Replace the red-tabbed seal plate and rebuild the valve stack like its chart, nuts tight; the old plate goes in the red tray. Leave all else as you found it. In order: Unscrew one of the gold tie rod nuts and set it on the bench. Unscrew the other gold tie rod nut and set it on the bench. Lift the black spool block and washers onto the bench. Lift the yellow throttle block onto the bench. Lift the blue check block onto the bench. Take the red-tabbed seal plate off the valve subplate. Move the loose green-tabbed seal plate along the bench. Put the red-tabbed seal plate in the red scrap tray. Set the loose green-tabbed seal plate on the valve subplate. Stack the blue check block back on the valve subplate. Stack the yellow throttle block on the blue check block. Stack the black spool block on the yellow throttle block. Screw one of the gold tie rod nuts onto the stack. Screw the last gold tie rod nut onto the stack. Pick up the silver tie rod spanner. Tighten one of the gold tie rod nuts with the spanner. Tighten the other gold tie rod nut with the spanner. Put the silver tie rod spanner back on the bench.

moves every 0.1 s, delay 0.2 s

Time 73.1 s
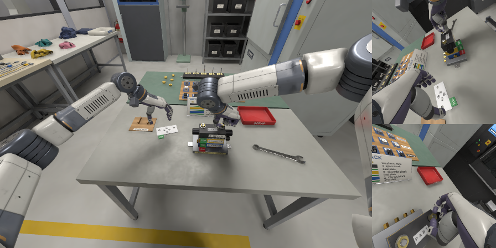C543 R543602360500600500577500564004t517533606i520560608m506544567r490540560l479539554e593522313 L475605374500600500407500462070t515496625i521410626m504410625r488410622l473409609e403573304 E498543

R501501502500443500500t501504498i501494497m500500497
R501501502500444500500t501503498i501495497m500501498r500501499l500501499e545510471
R501502502500447500500i501496498r499501499l500501499
R500501502500454500500t501502499r499502499e526508480
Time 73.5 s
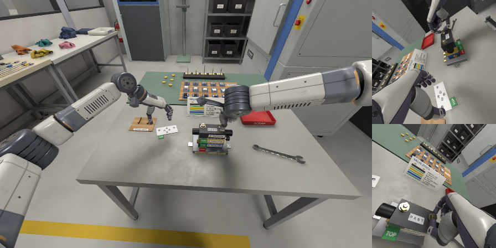C543 R543602361500600500504500600005t518532606i518560608m506544564r490541558l479540552e612524302 L475605374500600500407500462070t515496625i521410626m504410625r488410622l473409609e403573304 E498543

R500501502499460501500i501495498m500500501l500501500
R500501502499464501500t500503498
R500501502500466501500m500500499e511518496
R499501502501466500500r500501499l500500499e512533500
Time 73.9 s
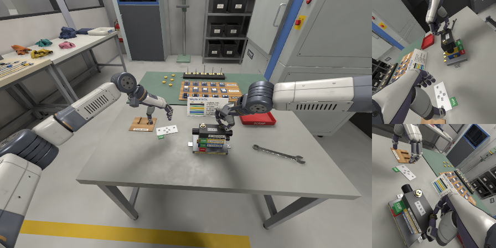C543 R543602361500600499446501584005t518532607i518560608m506545564r490542557l478541552e621528296 L475606374500600500407500462070t515496625i521410626m504410625r488410622l473409609e403573304 E498543

R499501502500467500500e509541504
R499502502500464500500e504546508
R499502501499459500500t499503498m500500501l501500500
R499502501499455500500r500500501l501500501
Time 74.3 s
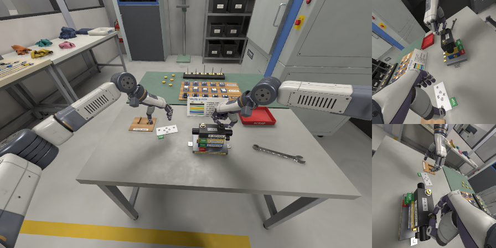C543 R543602361500600501412500548005t519532607i518559608m506545563r490543556l478541551e624543297 L475605374500600500407500462070t515496625i521410626m504410625r488410622l473409609e403573304 E498543

R499502501499449500500i501496498
R499502501499444500500m500500501
R499502501499442500500
R499501500499441500500e452505534
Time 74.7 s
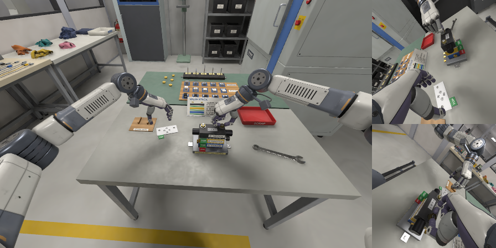C543 R542602361500600501402501478005t519532606i519560608m506545564r490543557l478542552e615551307 L475606374500600500407500462070t515496625i521410626m504410625r488410622l473409609e403573304 E498543

R499501500499442500500t498504498i500494498m500500499
R499501500499442499500t499504498i501493497r500500499e449497527
R499501499499441499500t499505498i501493497l500500499e452490521
R499501499499443498500e456477515
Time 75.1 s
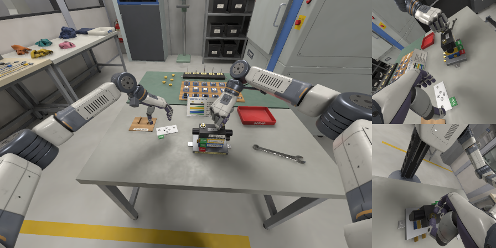C543 R542602361499600501452500413005t519533606i518560608m506545563r490543557l478542552e596553318 L475606374500600500407500462070t515496625i521410626m504410625r488410622l473409609e403573304 E498543

R500501500499449498500t499504498e464473509
R500501500499459499500t500503499i501495498e474478505
R500501501499477499500t500501500i500498500
R500501501t500498500i500501500
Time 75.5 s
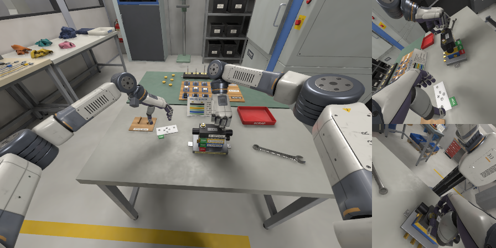C543 R542602360499600500522501402005t518533606i518561608m506545563r490543556l478541551e582543323 L475605375500600500407500462070t515496625i521410626m504410625r488410622l473409609e404573305 E498543

R500501501500500499500t500496500i500503500
R500501501500505499500t500494501i500506500m500500501r500500501l500500501
R500501501500518499500t499495501i499507500m500499505r500499502l500499503
R500500500500532500500t499497500m500498507r500498506l501497504
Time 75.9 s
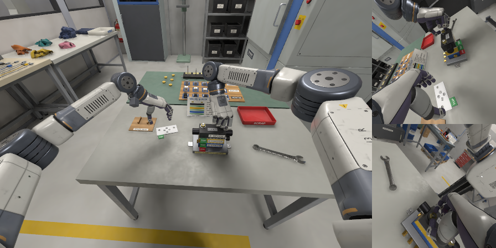C543 R542602360499600500527501404009t518530606i518563608m506545563r490543556l478541551e581542323 L475605374500600500407500462070t515496625i521410626m504410625r488410622l473409609e403573304 E498543

R501500500500545500500i499502500m500499507r500499504l501498505e525504493
R501500501500554500500i500499500m500500506l500499503
R501500501500557500500r500498503l500500502e542500483
R501499501500558501500r500498504l500500502
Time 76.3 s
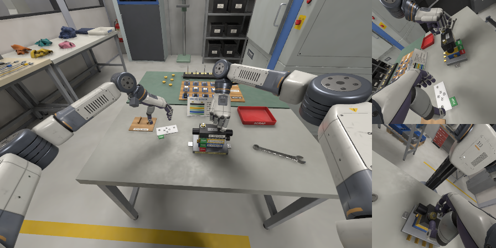C543 R542602361500600501466501406014t518527606i517568608m506543571r490541561l478539556e591544320 L475605374500600500407500462070t515496625i521410626m504410625r488410622l473409609e403573304 E498543

R501499501500558501500m500500501e548495473
R501499500500559501500r500500502l501500502
R501500499500558501500r500501501l501500502e542487467
R501499499501556501500r500501501
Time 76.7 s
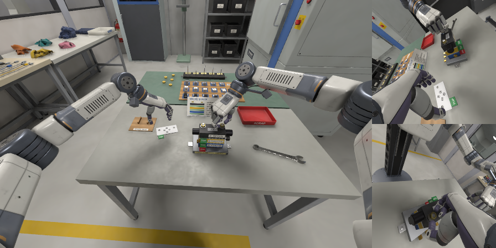C543 R542602361501600500407501463014t517526606i518567608m506543574r490539565l478539558e610543309 L475605374500600500407500462070t515496625i521410626m504410625r488410622l473409609e403573304 E498543

R501499499501551500500l500500501e524477472
R500500499501545500500
R500500500500539501500e503469485
R500500500500534501500
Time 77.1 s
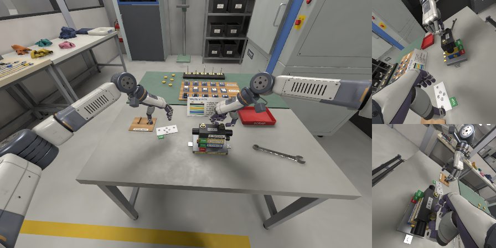C543 R543602361501600500407501536014t517526606i518567608m506543574r490540566l479539560e620534298 L475605374500600500407500462070t515496625i521410626m504410625r488410622l473409609e403573304 E498543

R500499499500529500500
R500499499500527500500
R501500499500527500500e487476499
R500501499500529500500e496496502
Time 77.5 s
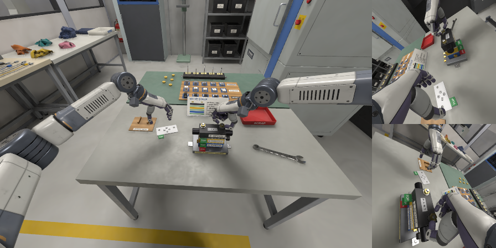C543 R543602361500600500432500573014t517526606i518567608m506543574r490540566l479539560e616519295 L475605374500600500407500462070t515496625i521410626m504410625r488410622l473409609e403573304 E498543

R500501500500531500500e503512505
R501500501500532500500e504521508
R501499501500535500500e501526513
R500500500500546500500e489523522
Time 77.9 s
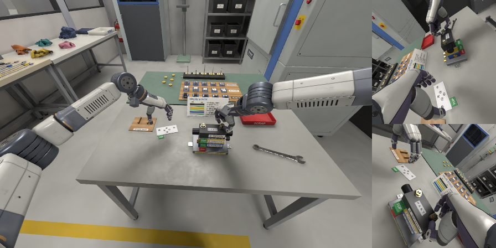C543 R543602361500600500463500593014t517526606i518567608m506543574r490540566l479539560e616519296 L475605374500600500407500462070t515496625i521410626m504410625r488410622l473409609e403573304 E498543

R500500500500555500500
R499500499500557499500
R498500499500558499500e452494530
R499501499500558499500
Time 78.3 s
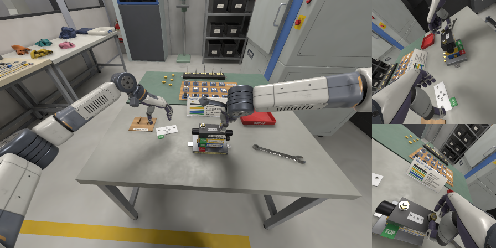C543 R543602361499600500540500592014t517526606i518567608m506543574r490540566l479539560e607527307 L475605374500600500407500462070t515496625i521410626m504410625r488410622l473409609e403573304 E498543

R499500499500558499500e452496522
R499501499499558500500
R498500499499556500500t500505500i500495500e463506515
R498501499499549500500e469502510
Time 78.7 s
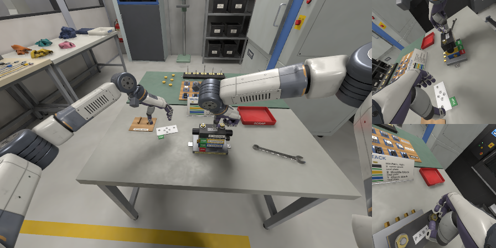C543 R543602360500600501595500531014t517526606i518567608m506543574r490540566l479539560e588527317 L475606374500600500407500462070t515496625i521410626m504410625r488410622l473409609e404573304 E498543

R499499500500537500500i500495500e476498506
R500499500500520500500t500502500i501496500
Ri500500499
Rt500502500
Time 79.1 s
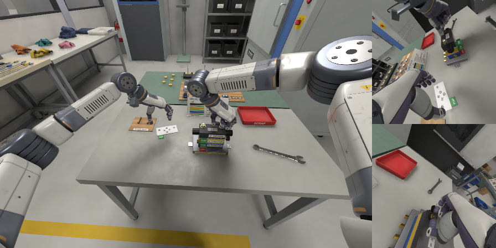C543 R543602360500600500597500478007t517531606i518562608m506543574r490540566l479539560e579527319 L475605374500600500407500462070t515496625i521410626m504410625r488410622l473409609e404573304 E498543

Ri500498499
R500500500500494500500t501507496i502490496m500500498r500500498l500500498
R500500500500479500500t502514492i503483492m500500497r500500497l501500497
R501500500500464500500t502516491i504482490m500500497e513488492
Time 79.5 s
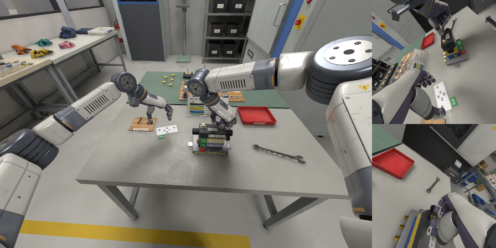C543 R543602360500600500598500480004t518533606i518561607m507543573r490540566l479539559e579527319 L475605374500600500407500462070t515496625i521410626m504410625r488410622l473409609e404573304 E498543

R501500501500453500500t502515492i502485491m500500497r500500497l501501497
R501500502500448500500t502514493i500486492m500500497r500500497
R501500501500446500500t502512494i503487493m500500497l501500498e535491483
R501501501500445500500t502510495i502489495m500500497r500500497l500500498
